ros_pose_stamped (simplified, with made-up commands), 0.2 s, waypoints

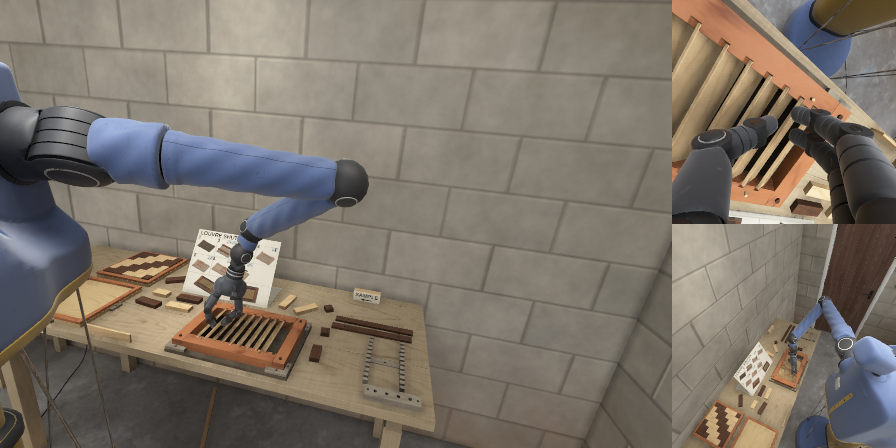R 363 -441 99, -7 29 -96, -18 94 29, 14, tips 0 -19 177, 15 18 178, -15 18 178. Base. Camera -637 -641 790, 94 -18 -29, -16 -98 9
pose: {position: {x: 0.3628, y: -0.4411, z: 0.0994}, orientation: {x: 0.096, y: -0.984, z: -0.147, w: 0.019}}
gripper: {position: 0.0143}
thumb: {thumb_x: 0.0000, thumb_y: -0.0192, thumb_z: 0.1767}
index: {index_x: 0.0152, index_y: 0.0176, index_z: 0.1783}
middle: {middle_x: -0.0152, middle_y: 0.0176, middle_z: 0.1782}
base: {forward: 0.0000, left: 0.0000, turn_left: 0.000}

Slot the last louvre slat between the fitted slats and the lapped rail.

pose: {position: {x: 0.3695, y: -0.3867, z: 0.0989}, orientation: {x: 0.164, y: -0.978, z: -0.129, w: 0.027}}
gripper: {position: 0.0140}
thumb: {thumb_x: 0.0000, thumb_y: -0.0193, thumb_z: 0.1772}
index: {index_x: 0.0152, index_y: 0.0172, index_z: 0.1784}
middle: {middle_x: -0.0152, middle_y: 0.0179, middle_z: 0.1781}
